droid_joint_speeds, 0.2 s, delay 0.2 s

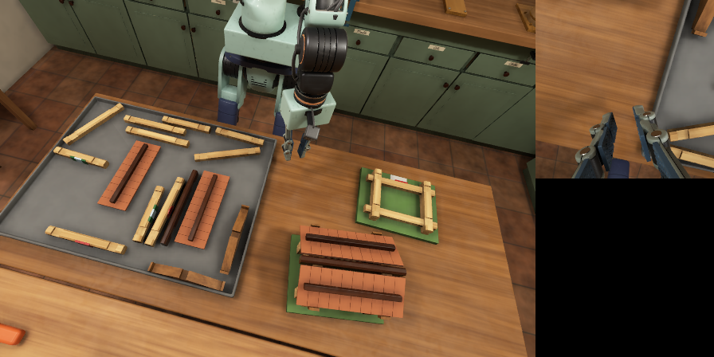R joints -39 26 -17 113 11 42 -14, 436 190 120, 1 1 -100, 48 -87 0, 26. Torso joints 414. Base. Camera 847 174 671, -49 -5 -87, -23 97 8

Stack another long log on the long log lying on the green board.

[0.66, -0.20, 0.08, 0.32, -0.14, -0.14, -1.23, 0.81, 0.000, 0.000, 0.000, 0.00]
